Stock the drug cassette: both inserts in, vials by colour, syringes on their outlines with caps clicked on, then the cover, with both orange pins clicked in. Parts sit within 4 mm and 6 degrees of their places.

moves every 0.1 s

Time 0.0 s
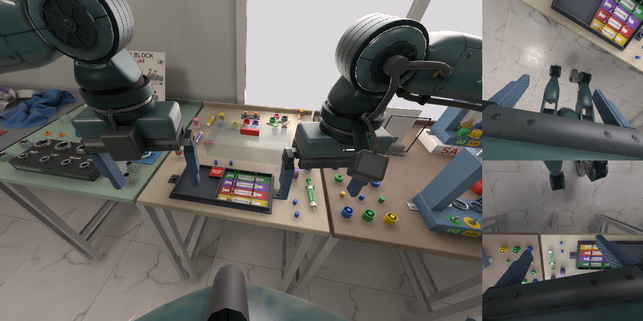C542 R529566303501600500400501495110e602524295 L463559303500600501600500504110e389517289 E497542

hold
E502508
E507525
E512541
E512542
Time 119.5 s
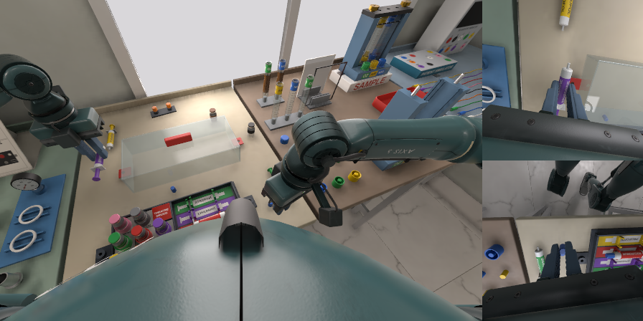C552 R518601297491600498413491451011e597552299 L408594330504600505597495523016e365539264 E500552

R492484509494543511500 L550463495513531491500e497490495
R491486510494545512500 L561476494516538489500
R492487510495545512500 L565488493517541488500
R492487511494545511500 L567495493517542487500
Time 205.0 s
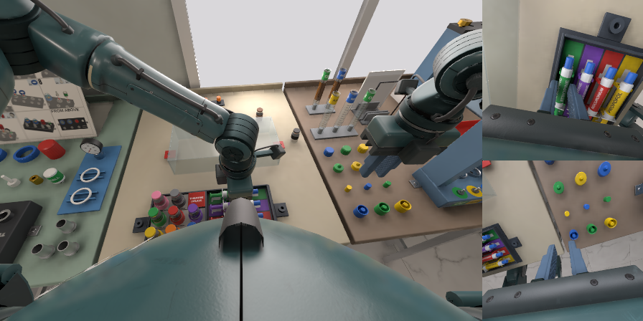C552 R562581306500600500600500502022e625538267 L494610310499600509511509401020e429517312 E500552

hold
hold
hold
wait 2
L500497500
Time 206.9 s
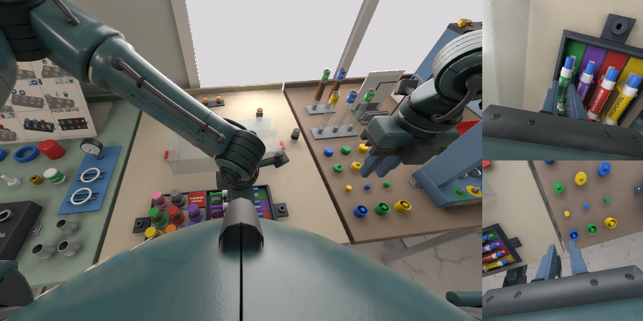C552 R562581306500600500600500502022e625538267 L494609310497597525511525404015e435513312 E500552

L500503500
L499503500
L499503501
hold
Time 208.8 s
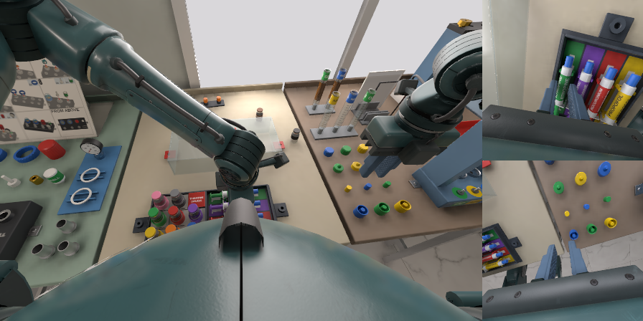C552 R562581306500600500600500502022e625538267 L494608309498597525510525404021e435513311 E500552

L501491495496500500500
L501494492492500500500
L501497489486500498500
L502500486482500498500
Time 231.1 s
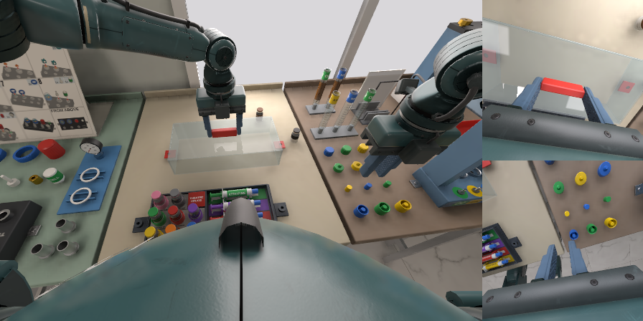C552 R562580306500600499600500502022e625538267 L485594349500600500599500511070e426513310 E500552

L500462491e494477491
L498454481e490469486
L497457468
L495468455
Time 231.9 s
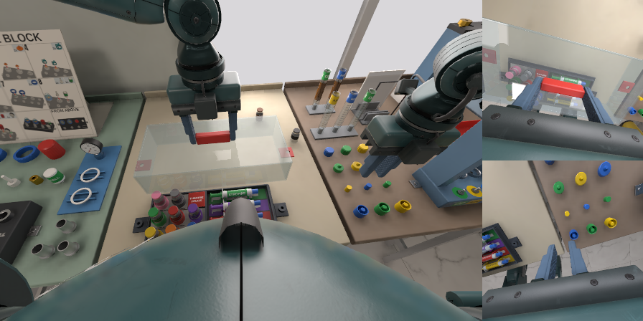C552 R562581306500600499600500502022e625538267 L481572318500600501599500512070e413493297 E500552

L494499441e489486484
L494505447e494489488
L497523465e504498500
L499539484
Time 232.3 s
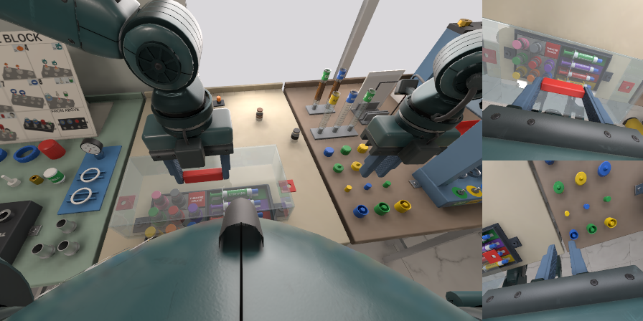C552 R562581306500600500600500502022e625538267 L479576298500600501599500512070e411489293 E500552

L500539495
L500526499500501500500
L500512500
hold
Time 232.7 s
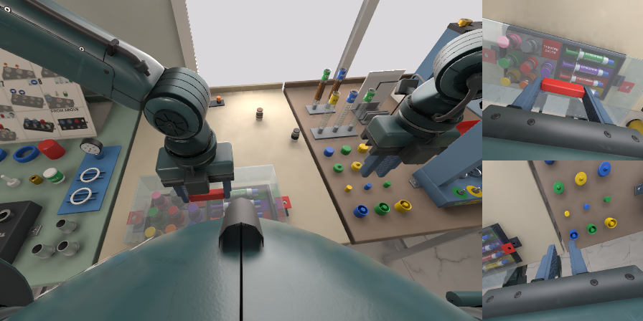C552 R562581306500600500600500502022e625538267 L478588296500600500599500511070e415493298 E500552

hold
L500499500
hold
L500500500
L500502499
L500504499
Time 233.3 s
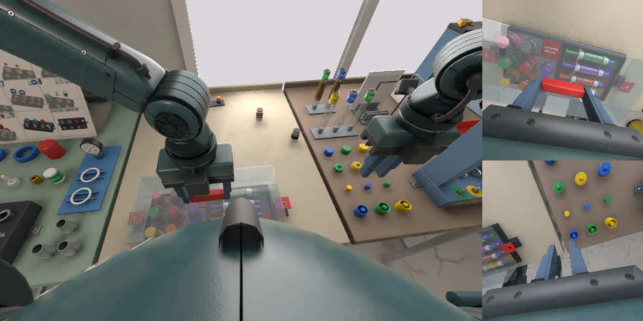C552 R562581306500600500600500502022e625538267 L478589296500600500599500511070e415493298 E500552

L500505499
L500505500
L499505500
L500505500
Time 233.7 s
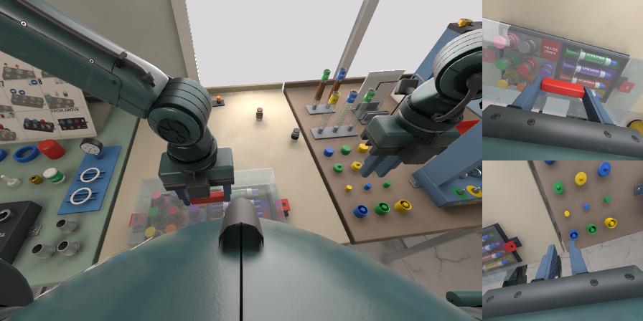C552 R562581306500600500600500502022e625538267 L478591296500600500599500511070e416494299 E500552

L500505499
L500499500
hold
L500496500
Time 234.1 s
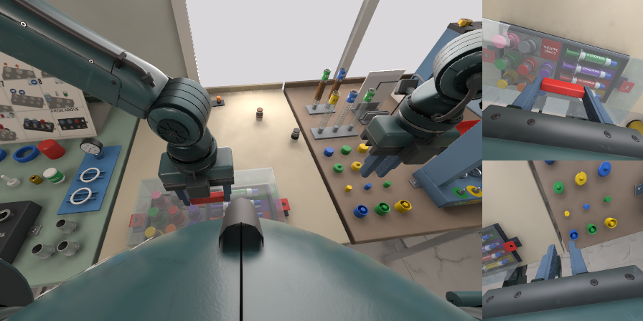C552 R562581306500600500600500502022e625538267 L478591296500600500599500511070e416494299 E500552

hold
hold
hold
L500496500
L500494500
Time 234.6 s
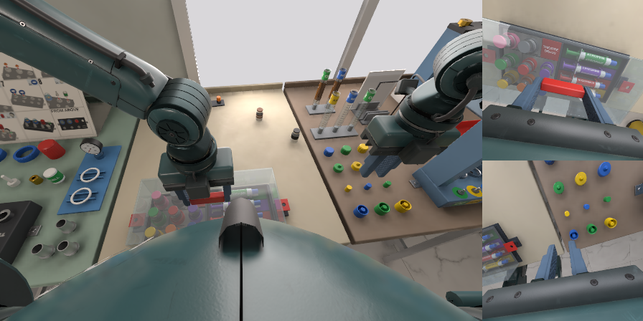C552 R562581306500600500600500502022e625538267 L478590296500600500599500511070e415494299 E500552

L500495500
hold
hold
hold
L500501500
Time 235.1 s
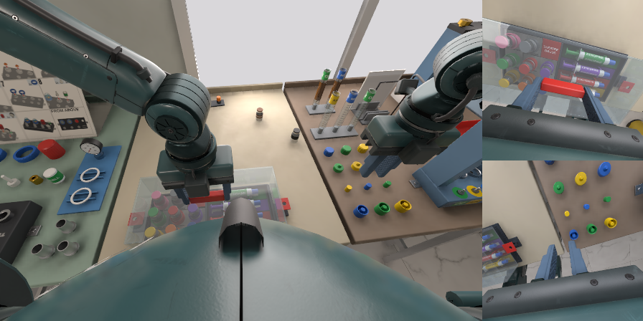C552 R562581306500600500600500502022e625538267 L478589296500600500599500511070e415494298 E500552

L500503499
L500504499
L500505500
L500505500
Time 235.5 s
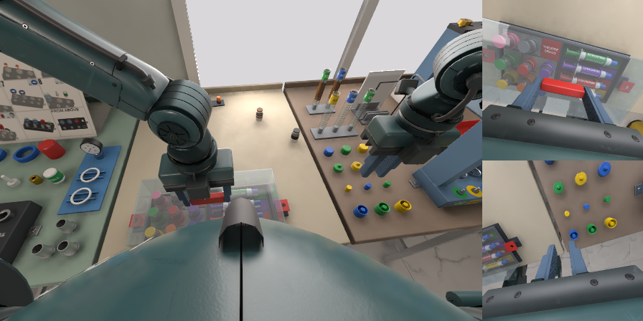C552 R562581306500600500600500502022e625538267 L478592296500600500599500511070e416494299 E500552

L500505500
L500504500
L500504500
L500504500
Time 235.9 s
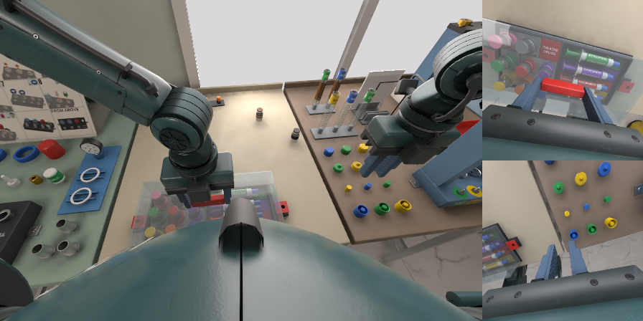C552 R562581306500600500600500502022e625538267 L478594296500600500599500511070e416496300 E500552

L500504500
hold
hold
L500499500
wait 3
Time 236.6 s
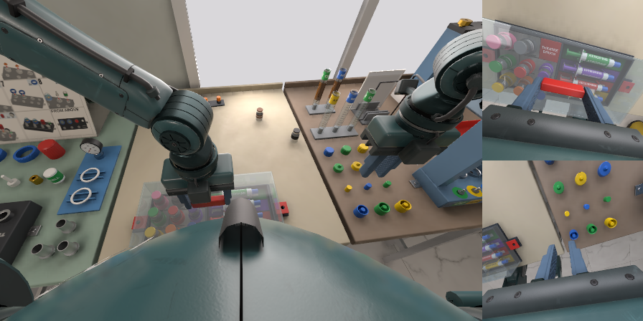C552 R562581306500600500600500502022e625538267 L478594296500600500599500511070e417496301 E500552

L500500500500500500512
hold
hold
L500501500
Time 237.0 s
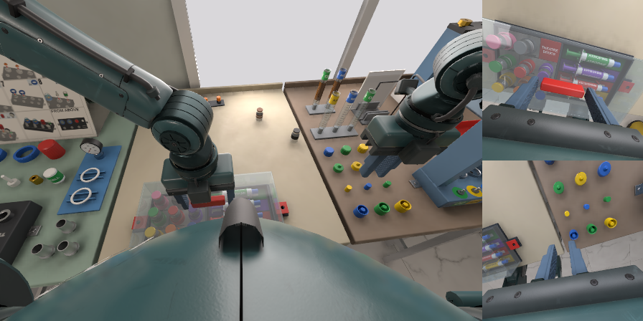C552 R562581306500600500600500502022e625538267 L478594296500600500599500511082e417496301 E500552

hold
hold
hold
L500491500
L498481501500500500460
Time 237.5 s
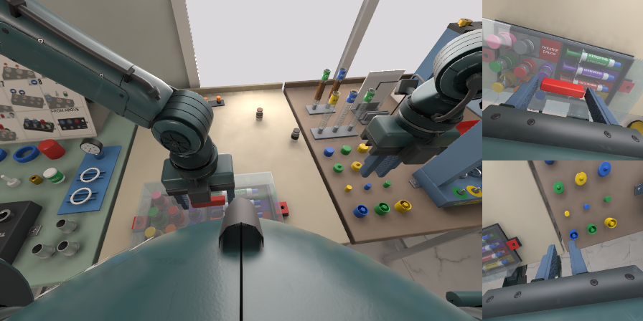C552 R562581306500600500600500502022e625538267 L478593296500600500599500511082e416496300 E500552

L490475506500503500460
L480475512500506500460
L470485518500509500461
L465495521500510501500
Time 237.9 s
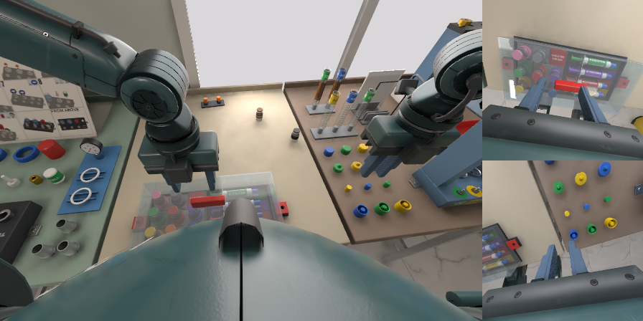C552 R562581306500600500600500502022e625538267 L471584301500600500600500503053e404495294 E500552

L471501517500508501500e475508489
L481501512500506500500e485505492
L491501506
hold
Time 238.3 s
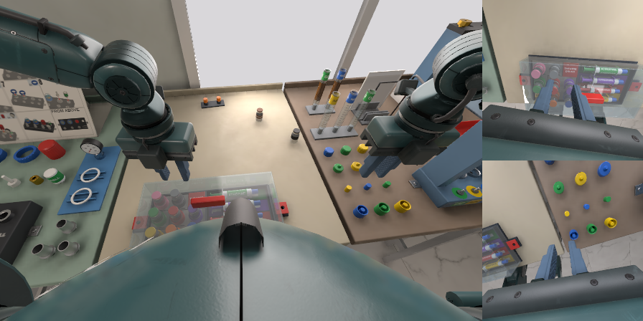C552 R562581306500600500600500502022e625538267 L462585306500600500600500494032e395498290 E500552

L500500500500500501500
hold
hold
hold
hold
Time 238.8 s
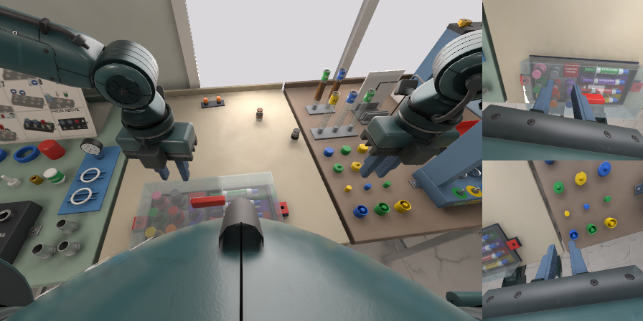C552 R562581306500600500600500502022e625538267 L462585306500600500600500494032e396498290 E500552

B500500493
B500500481
B500500467
B500500455
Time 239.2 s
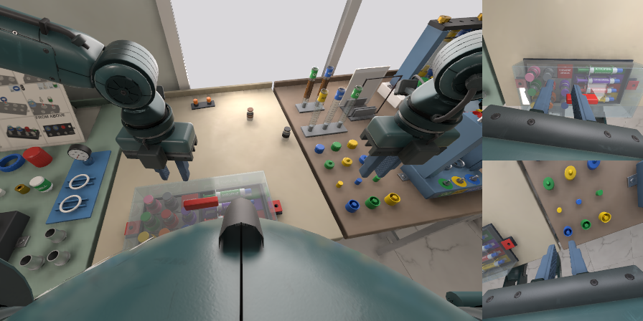C552 R562581306500600500600500502022e624538269 L462585306500600500600500494032e395498289 E500552

B500500444
B500500435
B500500429
B500500425
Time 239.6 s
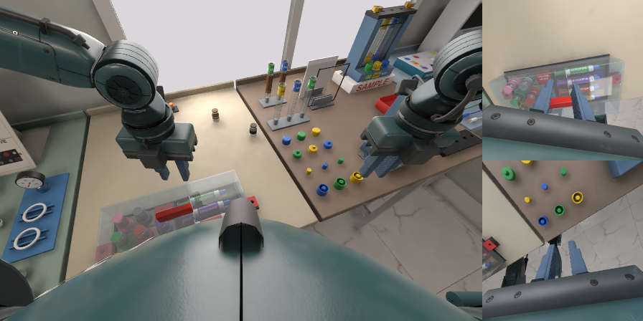C552 R562581306500600500600500502022e623538270 L462585306500600500600500494032e394498288 E500552

B500500423
B500500422
B500500428
B500500434
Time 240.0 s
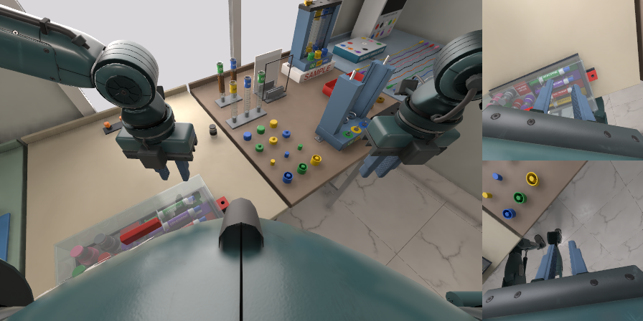C552 R562581306500600500600500502022e623538270 L462585306499600500600501494032e394498288 E500552

B500500442
B500500452
B500500465
B500500477
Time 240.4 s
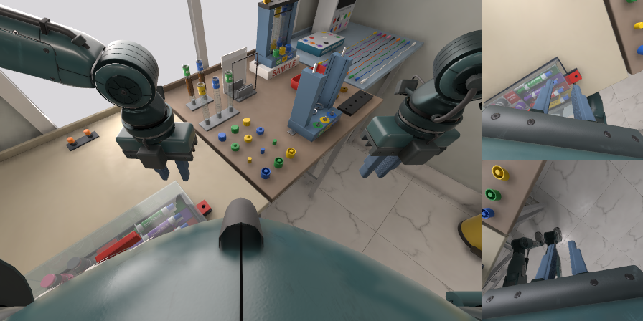C552 R562581306500600500600500502022e624538268 L462585306499600500600501494032e395498290 E500552

hold
hold
hold
L491502506 B500500499
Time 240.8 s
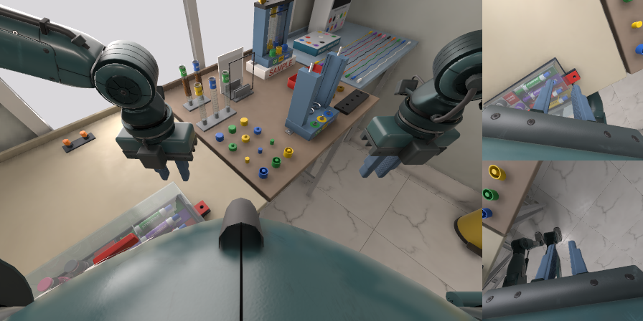C552 R562581306500600500600500502022e625538267 L462585306500600500600500494032e396498290 E500552

L480504512
L466506521e470525488
L457507527e462537485
L451509530e466534482
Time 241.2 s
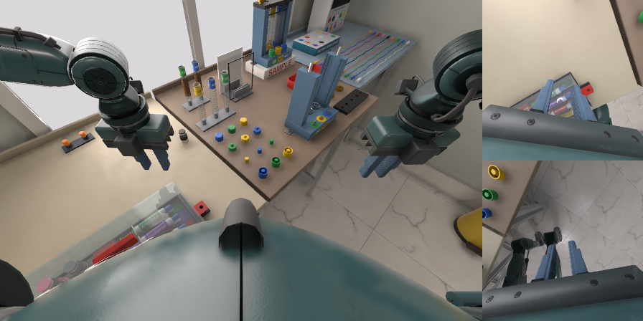C552 R562581306500600500600500502022e625538267 L447587316500600500600500494032e385507286 E500552

L450509531e472530481
L449509532e478524482
L448510532500499501500
L449509532
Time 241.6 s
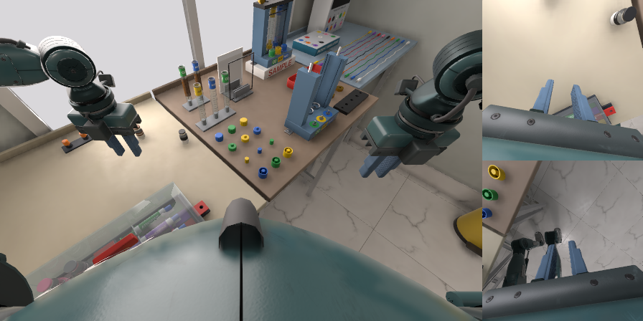C552 R562581306500600500600500502022e625538267 L426591330500600500600500495032e375518278 E500552

L450509532
L450509532500500500500
L450509532
L450508532e503504506
